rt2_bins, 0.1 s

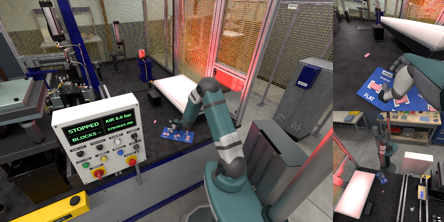R 278 -500 46, 53 -15 -84, -29 -96 -1, 27, tips 16 17 107, 16 77 108, 7 43 75. Base. Camera 357 414 871, -5 -81 -58, -100 7 -1

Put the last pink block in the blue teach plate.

0 140 115 127 127 125 130 181 128 128 128 128 128 128 128 128 128 128 128 128
